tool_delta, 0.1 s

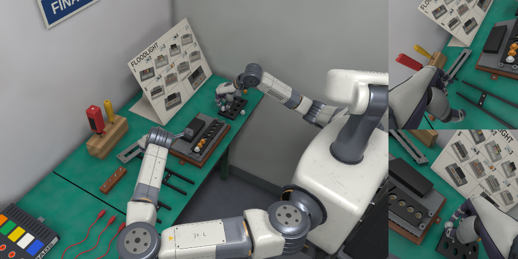R 128 985 1086, 0 100 0, -89 0 46, 4, tips 15 32 124, 16 59 126, 7 43 69, -10 41 62, -21 40 56. L -130 926 756, 0 100 0, 41 0 -91, 44, tips 15 -6 124, 15 -87 125, 6 -43 75, -10 -40 66, -21 -39 59. Base. Camera 1068, 0 72 69, 100 0 0

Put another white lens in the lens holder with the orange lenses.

R557500497500500496496t500503499i500497499m500500500r500500499l500500500 L500500500500500500499t500500500i500500500m500500500r500500500l500500499
